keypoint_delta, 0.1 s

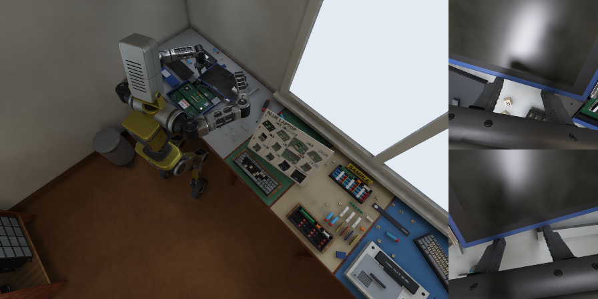R 79 1222 973, 5 99 11, 64 -11 76, 60. L -181 1207 1192, 3 99 12, -64 12 -76, 60. Base. Camera 1268, -2 91 41, 100 2 0

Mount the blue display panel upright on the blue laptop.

R487494507494499508491498510 L511497488508501495510500493 B500500500
